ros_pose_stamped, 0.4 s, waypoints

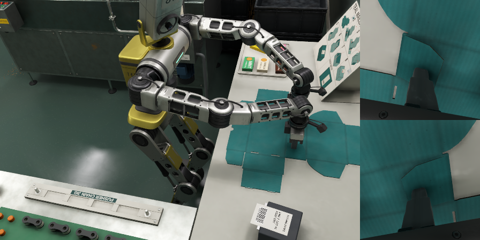R 595 -86 22, 0 0 -100, 10 -100 0, 0. L 580 55 39, 0 0 -100, 10 -99 0, 0. Base. Camera 605 -1016 1072, -33 63 -70, 92 36 -11
right_pose: {position: {x: 0.5954, y: -0.0857, z: 0.0221}, orientation: {x: 0.999, y: 0.049, z: 0.002, w: 0.000}}
right_gripper: {position: 0.0000}
left_pose: {position: {x: 0.5799, y: 0.0547, z: 0.0390}, orientation: {x: -0.999, y: -0.052, z: -0.001, w: 0.001}}
left_gripper: {position: 0.0000}
base: {forward: 0.0000, left: 0.0000, turn_left: 0.000}

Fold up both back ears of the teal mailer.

right_pose: {position: {x: 0.5955, y: -0.0868, z: 0.0432}, orientation: {x: 0.999, y: 0.048, z: -0.001, w: -0.001}}
left_pose: {position: {x: 0.5815, y: 0.0503, z: 0.0440}, orientation: {x: -0.999, y: -0.048, z: -0.002, w: 0.001}}
